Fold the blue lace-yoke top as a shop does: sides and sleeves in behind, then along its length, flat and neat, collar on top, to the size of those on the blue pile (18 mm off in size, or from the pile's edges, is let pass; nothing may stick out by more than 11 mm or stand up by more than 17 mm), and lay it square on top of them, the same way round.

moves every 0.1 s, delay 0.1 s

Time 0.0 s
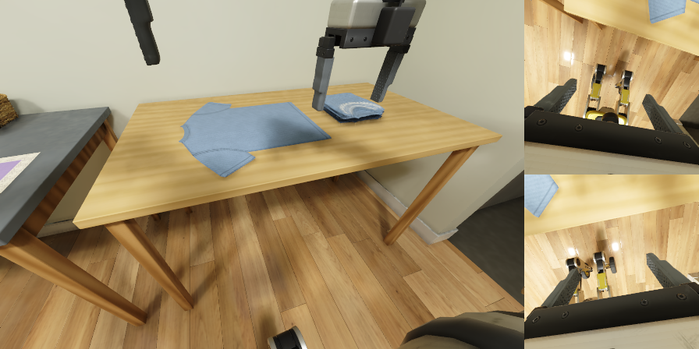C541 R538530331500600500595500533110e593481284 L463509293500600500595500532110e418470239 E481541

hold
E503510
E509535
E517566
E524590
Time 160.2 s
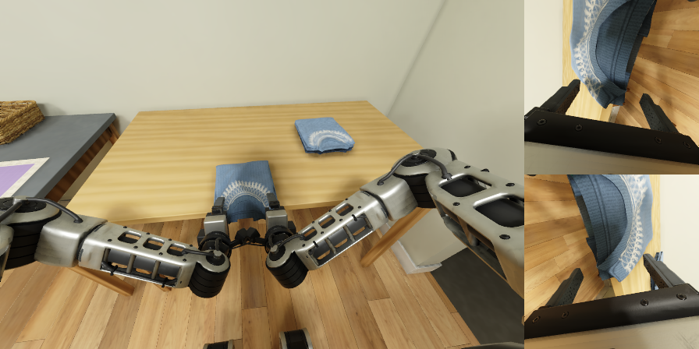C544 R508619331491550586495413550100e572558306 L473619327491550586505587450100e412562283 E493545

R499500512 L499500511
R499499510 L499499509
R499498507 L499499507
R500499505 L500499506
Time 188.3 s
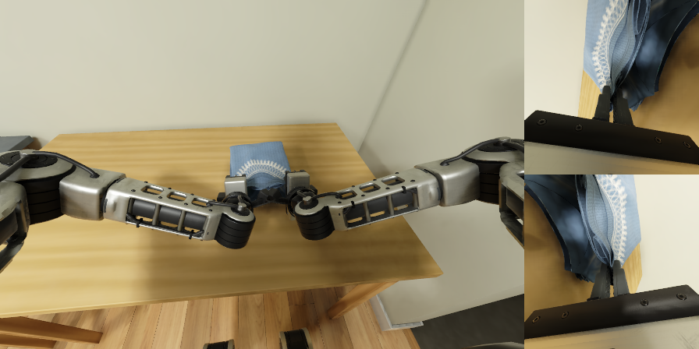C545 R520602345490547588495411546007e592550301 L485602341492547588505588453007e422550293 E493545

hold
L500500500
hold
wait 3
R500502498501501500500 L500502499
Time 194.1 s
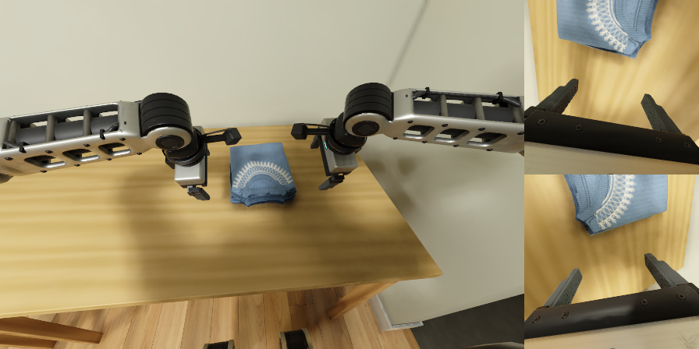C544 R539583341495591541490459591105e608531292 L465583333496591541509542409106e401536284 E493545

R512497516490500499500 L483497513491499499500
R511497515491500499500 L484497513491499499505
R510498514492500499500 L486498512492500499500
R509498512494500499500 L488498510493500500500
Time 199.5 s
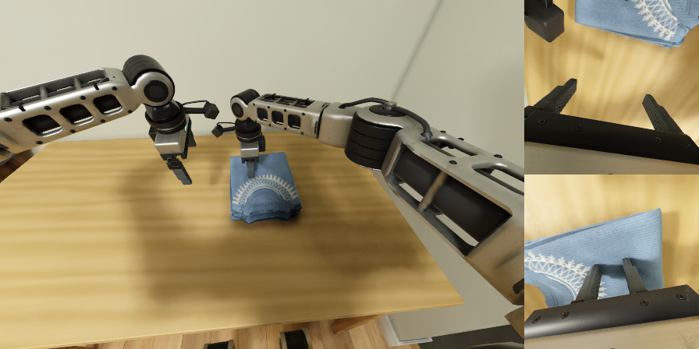C544 R492605358500600500490500599037e547541312 L455581341498598521510521403110e401534284 E493545

hold
hold
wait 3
R500502500
R500504500500500500503
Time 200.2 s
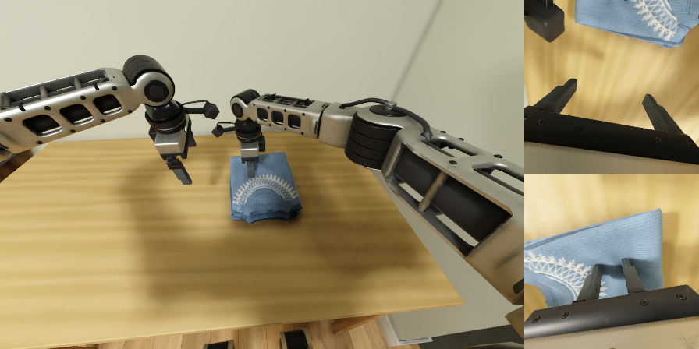C544 R492605358500600500490500599034e547542312 L455581341498598521510521403110e401534284 E493545

R500504500
R500504500500500500497
R500504500
R500504500
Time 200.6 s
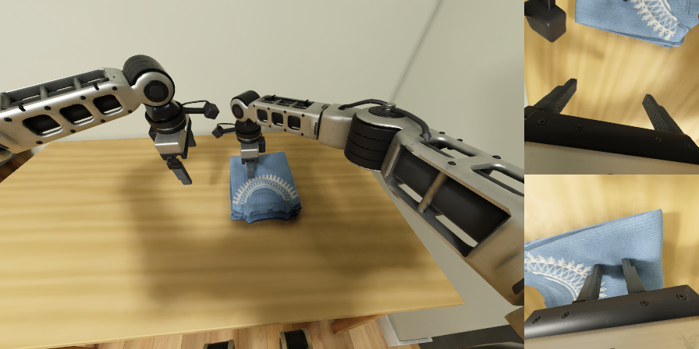C544 R492606359500600500490500599034e546542312 L455581342498598521510521403110e401534284 E493545

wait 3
R500503500500500500503
hold
R500504500500500500497
hold
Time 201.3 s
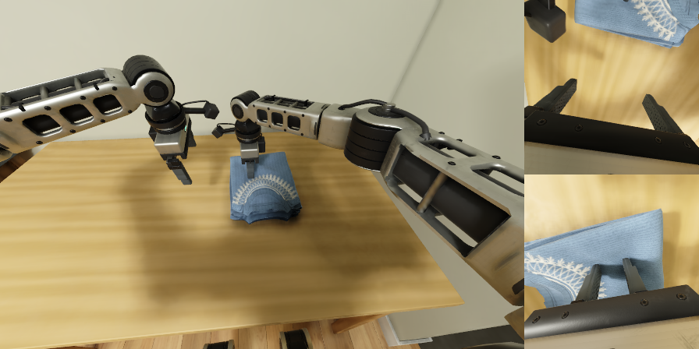C544 R492606359500600500490500599037e546542312 L455581341498598521510521403110e401534284 E493545

hold
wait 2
R500499500
R501495500499500500503
R500491500
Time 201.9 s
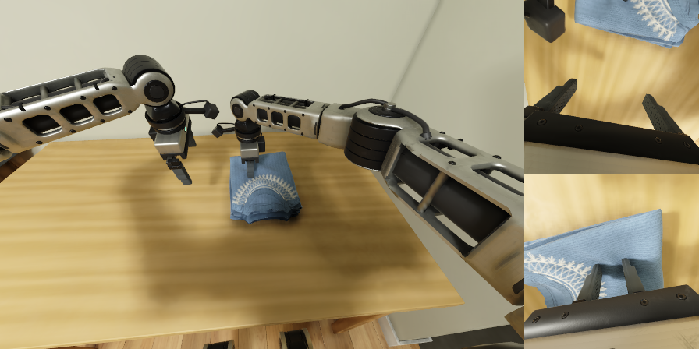C544 R492605359500600500490500599034e546542312 L455581341498598521510521403110e401534284 E493545

R500487500
R500485500500499500497
R500484500500500500512
R499483500
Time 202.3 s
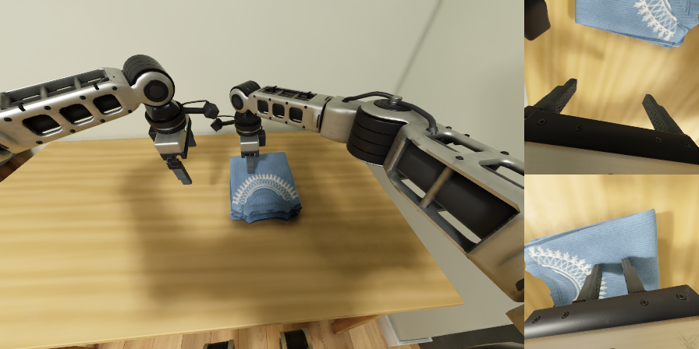C544 R492600358500600499489501599034e547540312 L455581341498598521510521403110e401534284 E493545

R499482500500500500540
R498483500
R498484500500500500524
R497486500
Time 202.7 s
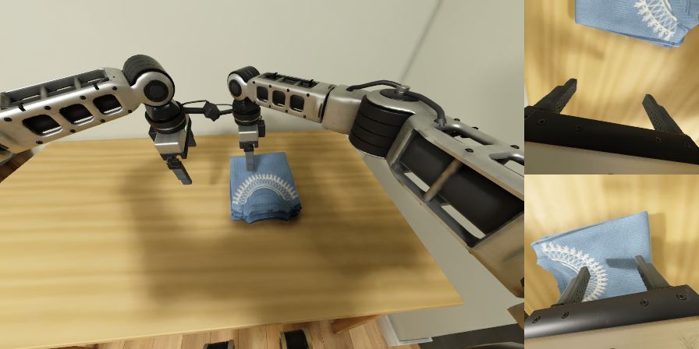C544 R492592359500600500490500599090e547536312 L455581341498598521510521403110e401534284 E493545

R498488499
R498493500
hold
R500500500
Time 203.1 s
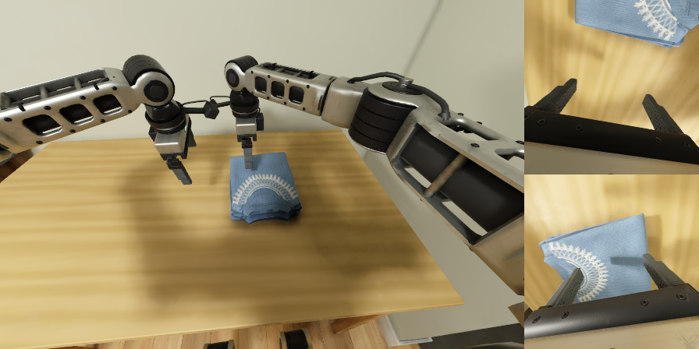C544 R491588358500600500490500599100e546534312 L455581341498598521510521403110e401534284 E493545

hold
R501500500500501500496
R503500503502506500500
R505501505503512500497
R506501506503515500500
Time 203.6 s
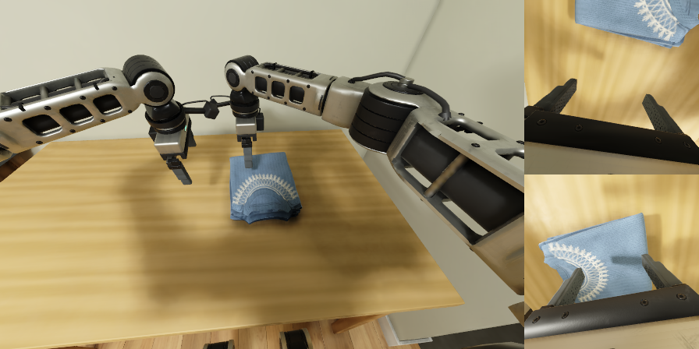C544 R491588359500600501493499600096e547534313 L455581341498598521510521403110e401534284 E493545

R506501506503516501496e508496501
R506500506503516501500e508497500
R506500505502515501497e507499500
R506500505502515501500
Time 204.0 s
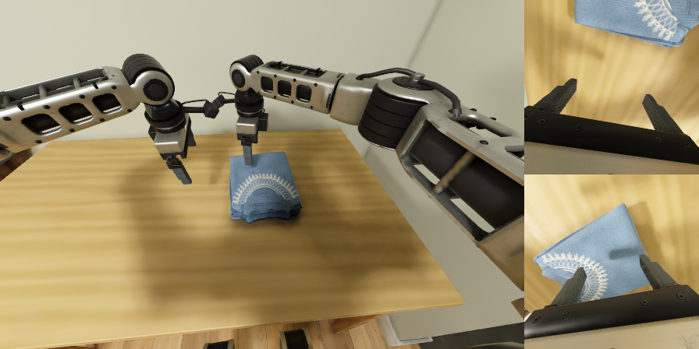C545 R494588361500600505517495598089e550533313 L455581341498598521510521403110e401534284 E493545

R506501506503515501497
R505500506503514502500
R505501505502514502497
R505501505502514502500
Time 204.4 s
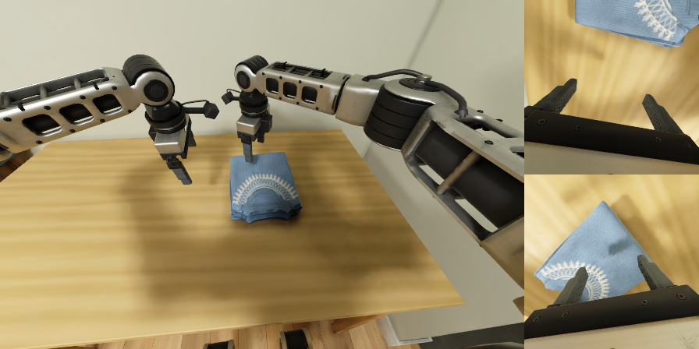C544 R496588364499600509538492592083e553533313 L455581341498598521510521403110e401534284 E493545

R505501505502514502497
R505502505502514502500
R505502505502514502497
R505501504502513502500
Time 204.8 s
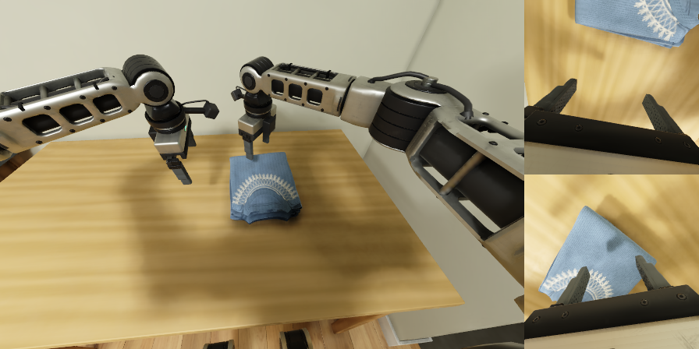C544 R499589366499599512557491582077e555534313 L455581341498598521510521403110e401534284 E493545

R505501504502513502500
R504502505502513502500
R504502505502513502495
R504501504502513502500
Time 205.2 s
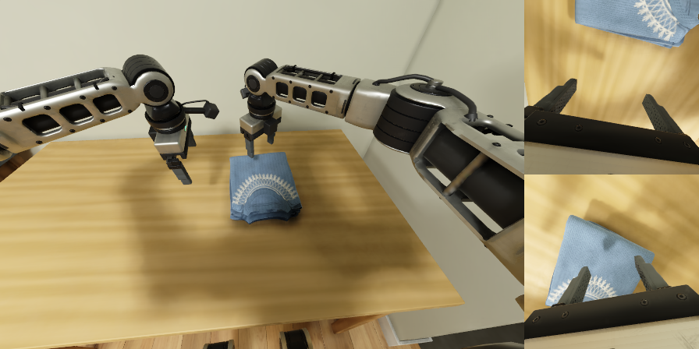C544 R501589368498599516572490568074e557535313 L455581341498598521510521403110e401534284 E493545

R504502504502513502500
R504502504502513503500e505499500
R504502504502513503496e505498500
R503502504502512503500
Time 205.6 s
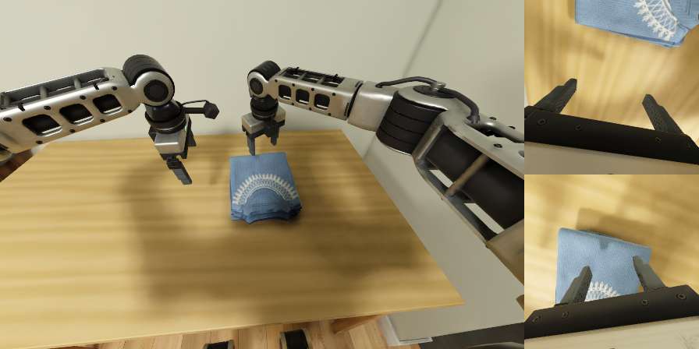C544 R502590370498598519585491552069e559535313 L455581341498598521510521403110e401534284 E493545

R503502504502512503500
R504503504502512503500
R504504504502513503496
R503506504501514503500
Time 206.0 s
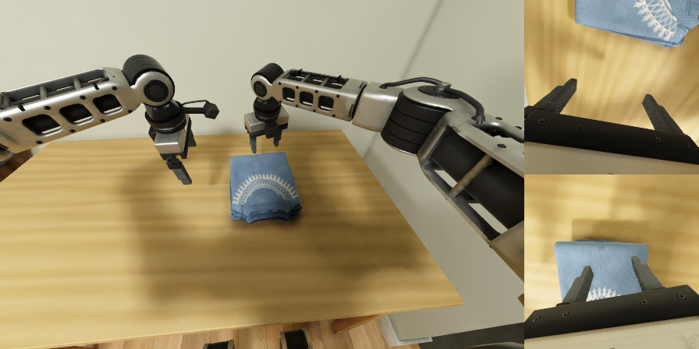C544 R504591372498597522593494536065e561535313 L455581341498598521510521403110e401534284 E493545

R503508504501514503500
R502511504502512503500
R502512503502510503500
R502512501501506502500
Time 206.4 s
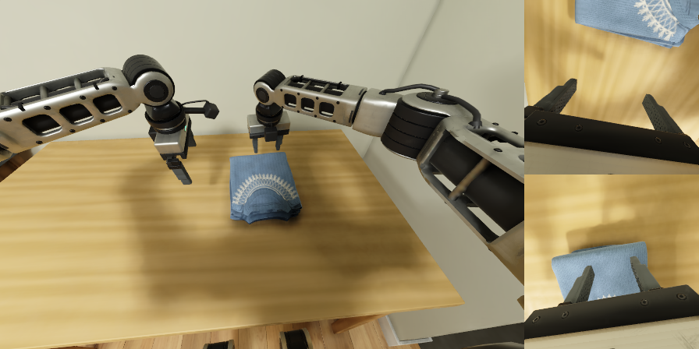C544 R505595373498597525599498516061e561538313 L455581341498598521510521403110e401534284 E493545

R501510501
R500510500
R500511500
R500511500
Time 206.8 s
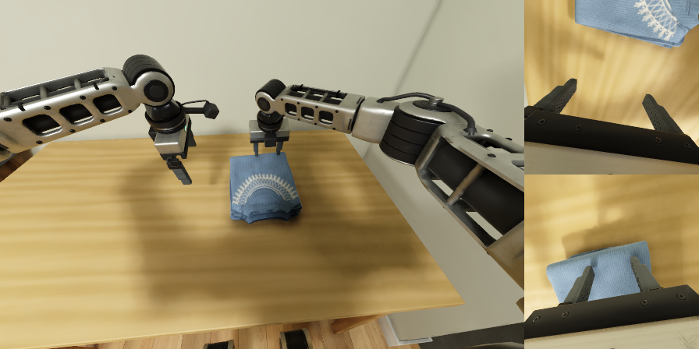C544 R506599374497597526599500511061e561540312 L455581341498598521510521403110e401534284 E493545

R500510500
R500506500500500500497
hold
hold
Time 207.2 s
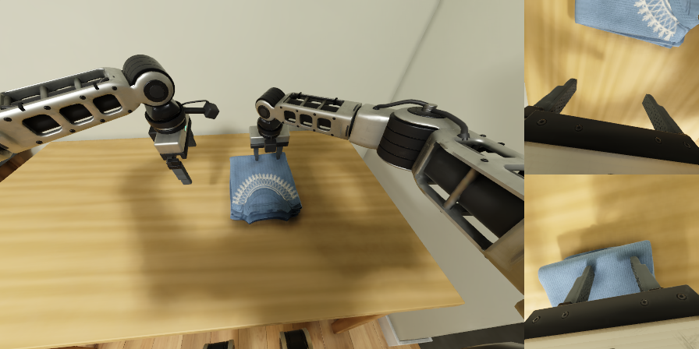C544 R506603374498597526599500511061e561542312 L455581341498598521510521403110e401534284 E493545

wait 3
R500501500
R500502500500500500503
R500503501
R499503501500500500497
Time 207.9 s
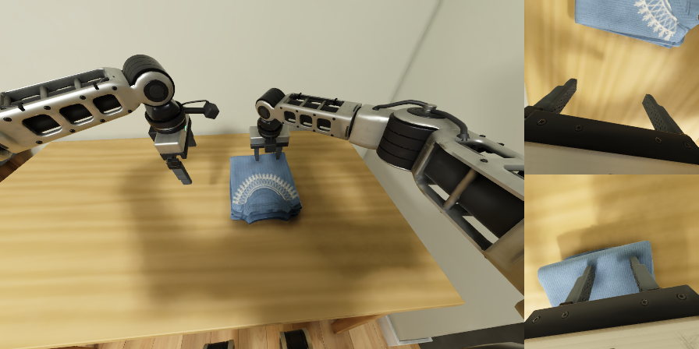C544 R506604374498597526599500511061e561543312 L455581341498598521510521403110e401534284 E493545

R499503501
R500503501
R501503501
hold
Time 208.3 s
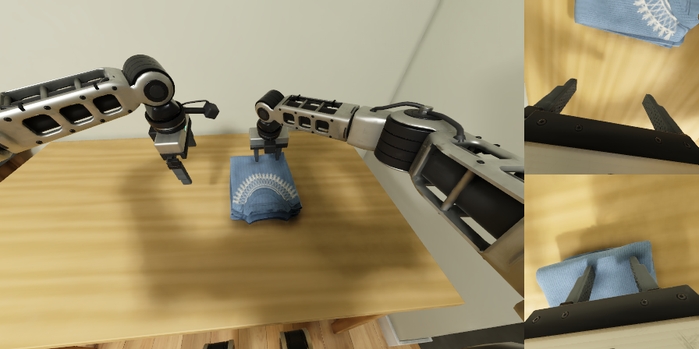C544 R505605374498597526599500511058e560543312 L455581341498598521510521403110e401534284 E493545

hold
R500501500500500500503
R500502501
R500503501500500500497
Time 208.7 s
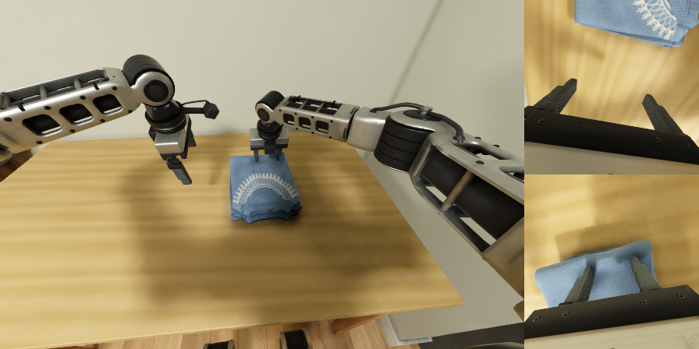C544 R506605374497597526599500511061e560544312 L455581341498598521510521403110e401534284 E493545

hold
hold
R500501500
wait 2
R500501500500500500503
hold
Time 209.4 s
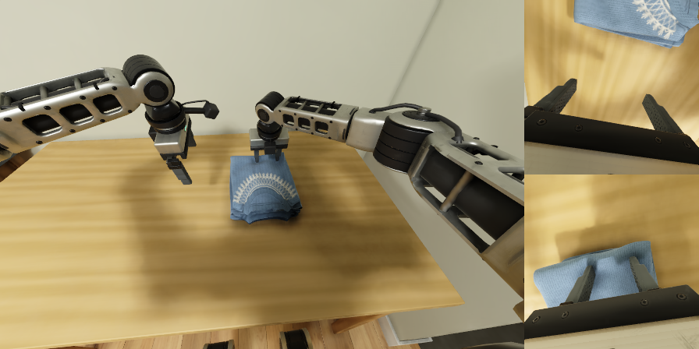C544 R505606374498597526599500511058e560544312 L455581341498598521510521403110e401534284 E493545

hold
R500501500500500500497
hold
R500500500
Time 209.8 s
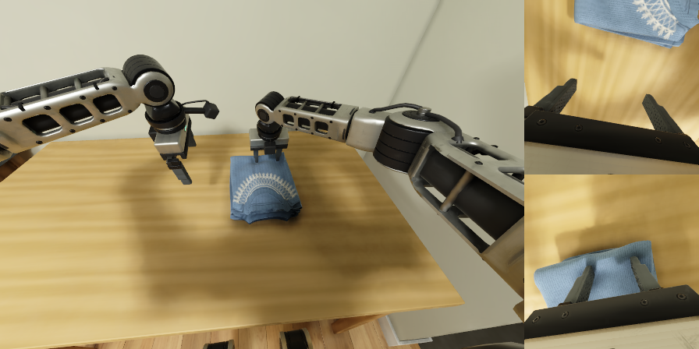C544 R505606374498597526599500511058e560544312 L455581341498598521510521403110e401534284 E493545

R500494500
R500487499
R500483499
R501482498500500500503
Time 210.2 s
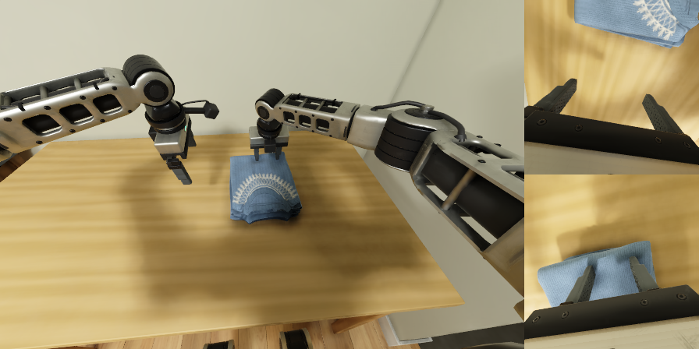C544 R505603374498597526599500511058e561543312 L455581341498598521510521403110e401534284 E493545

R500483497
R500483497500500500504
R502483495499500500500
R505483494498500500510
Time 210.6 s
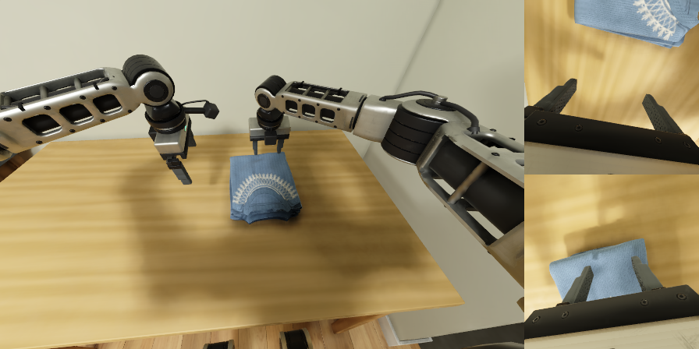C544 R506595373498597526599500511065e562539312 L455581341498598521510521403110e401534284 E493545

R509483493498500500500
R512484492497500500511
R514484491496500500500
R515484490496500499506
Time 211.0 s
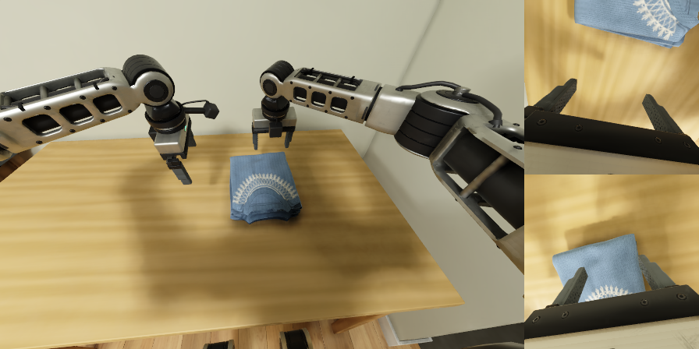C544 R509588370497597523599500511086e567536312 L455581341498598521510521403110e401534284 E493545

R516486489496500499500e514491498
R516487489496501500505e516489497
R517488489495500500500e515491497
R519489489495500499505e515496496
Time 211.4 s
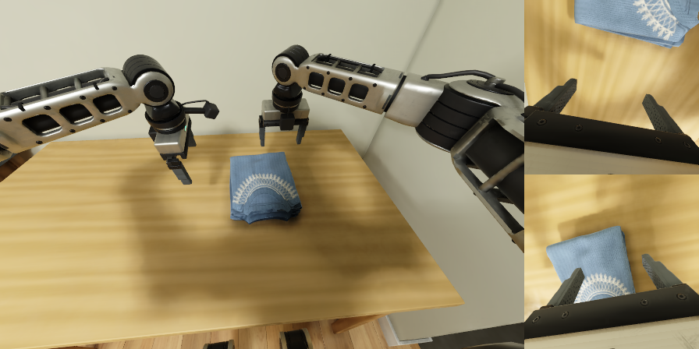C544 R516582365498598518599500510097e573532311 L455581341498598521510521403110e401534284 E493545

R521489489496500499500e517497495
R522489488496500500504
R524489488496500500500
R526491488495500499503
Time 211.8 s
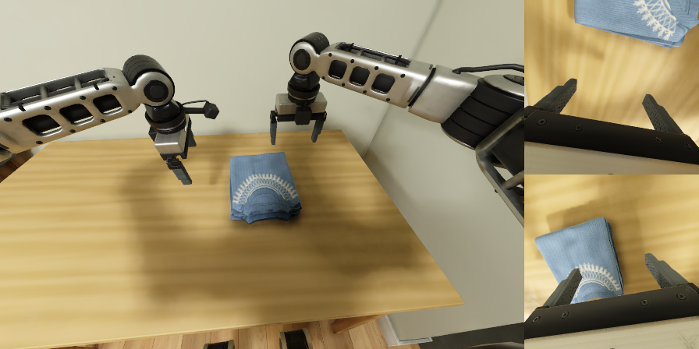C544 R525577360499599511599500510106e581531309 L455581341498598521510521403110e401534284 E493545

R527491487495500499500
R528492487495500499500
R529493486495500500500
R529494487495500500500
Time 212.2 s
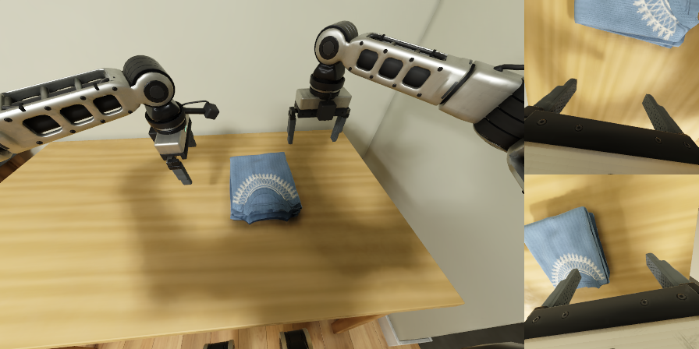C544 R536573355500600505599500510109e590530305 L455581341498598521510521403110e401534284 E493545

R519496492
R506498497
hold
hold
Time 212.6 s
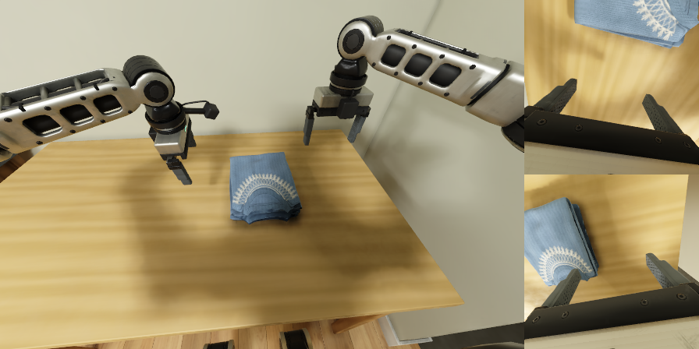C544 R544571351499600500599501511109e596529302 L455581341498598521510521403110e401534284 E493545

hold
hold
hold
hold
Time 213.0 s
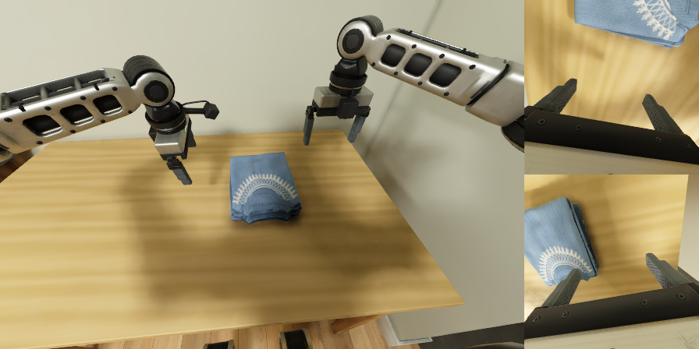C544 R544571351500600500599500510109e596529302 L455581341498598521510521403110e401534284 E493545

hold
hold
hold
hold
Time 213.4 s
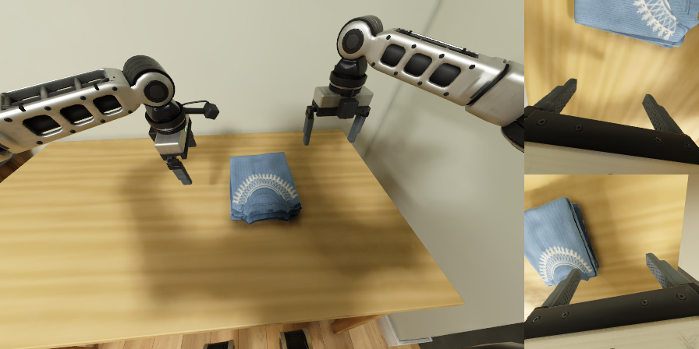C544 R544571351500600500599500510109e596529302 L455581341498598521510521403110e401534284 E493545

done
